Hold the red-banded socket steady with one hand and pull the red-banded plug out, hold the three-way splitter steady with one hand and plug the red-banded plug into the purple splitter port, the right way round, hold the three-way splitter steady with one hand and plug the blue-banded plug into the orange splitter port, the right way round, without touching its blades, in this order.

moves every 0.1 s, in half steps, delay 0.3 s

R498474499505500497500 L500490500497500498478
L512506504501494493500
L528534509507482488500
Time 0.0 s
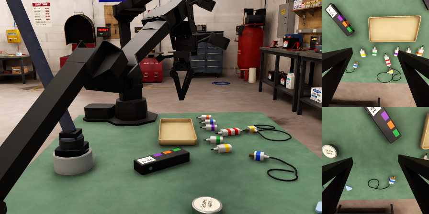C514 R512538431499600498510502599066 L514513485499600502511498599066

L554572515515466474500
L576602519524452460500
L592620522529446444500
L598624524530448432500
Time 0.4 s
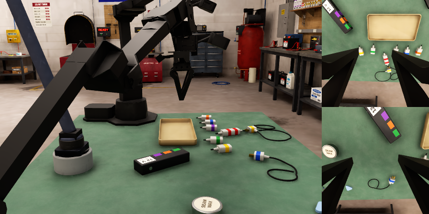C514 R512538431499600498510502599066 L517517486504600505503495600044

L600624525527462424500
L604622526523476422500
L606622527517492427500
L607624526511508435500
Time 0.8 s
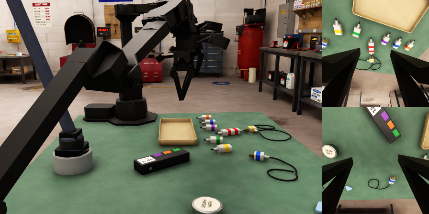C514 R512538431499600498510502599066 L532537490530592526468484593044

L595624521506520451500
L584622520502524466500
L563608517498524480500
L544592512497520490500
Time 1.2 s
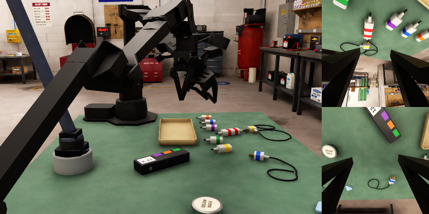C514 R512538431499600498510502599066 L548558494560573533461490592044

L526564505498516496500
hold
hold
hold
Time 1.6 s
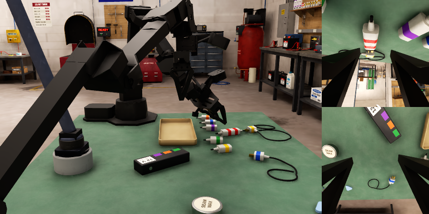C514 R512538431499600498510502599066 L555573496569568526470494595044

L507496501
L513498493497500495500
L522504485495500493500
L526512487496500492500
